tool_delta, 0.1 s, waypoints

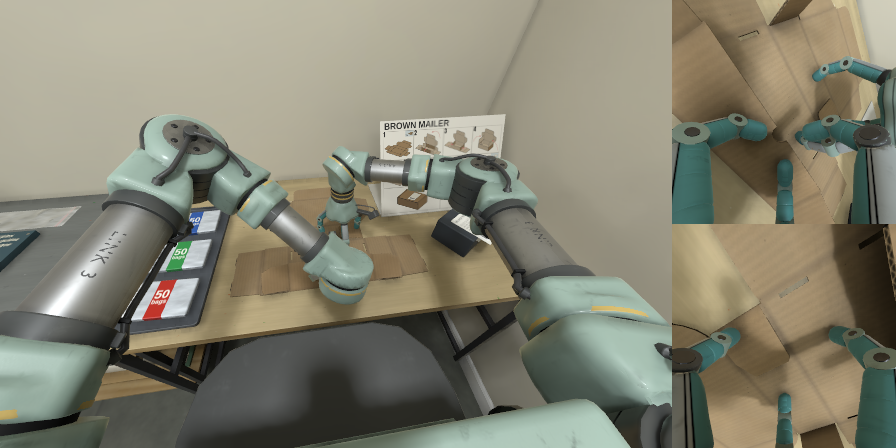R 16 515 463, 0 100 1, -78 1 -62, 110, tips 0 -63 146, 56 31 146, -54 32 146. L -6 492 355, -9 74 66, -12 -67 74, 44, tips 0 30 132, 28 -12 130, -27 -14 130. Base. Camera 532, 0 71 70, 100 0 0

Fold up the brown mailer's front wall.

R502501513499500500499t500507501i508500500m502500500 L506502515502502499525t500509508i513485518m486485519 B500500500
